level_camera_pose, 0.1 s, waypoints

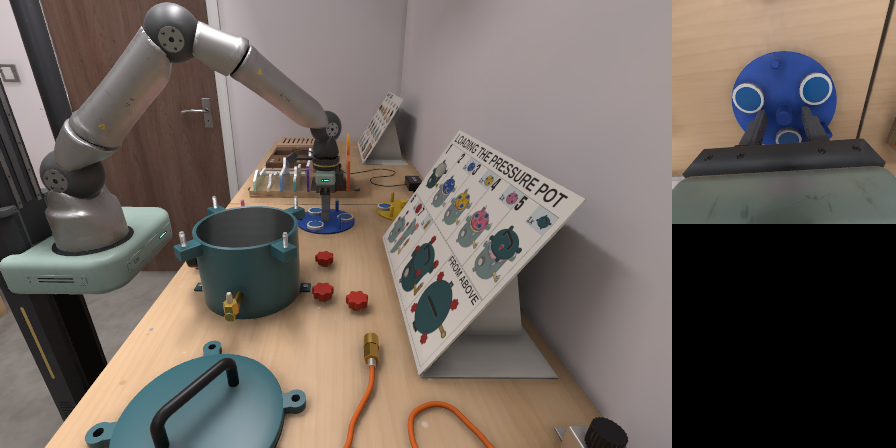R -24 366 874, 0 100 0, 1 0 100, 50. Base. Camera 396, 0 42 91, 100 -1 0
R494591469500600500501500600050 B500500500

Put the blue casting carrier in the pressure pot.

R494591468500600500501500600010
